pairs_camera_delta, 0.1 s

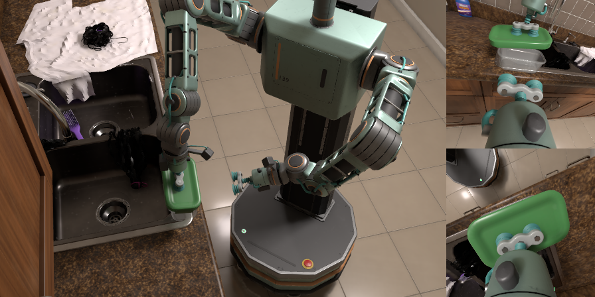R -121 91 1428, 2 71 71, 9 70 -71, 0. L 30 100 1468, -95 23 20, -4 -74 67, 40. Camera 1386, 0 -67 -74

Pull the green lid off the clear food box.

R: position x=+0 y=-3 z=+13 rotation rx=-4.5 ry=+1.4 rz=+0.1 | L: position x=+0 y=+0 z=+0
